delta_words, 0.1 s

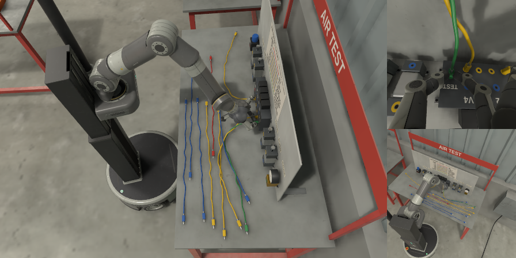R 201 1278 762, 62 78 3, -5 0 100, 6, tips 0 -17 176, 30 127 155, 0 13 177, -30 128 154. Base. Camera 1368, -7 87 49, 100 8 0

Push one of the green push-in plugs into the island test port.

R right 12 down 1 tipaway 0 close 6t500531484i500500500m500455471r500501500
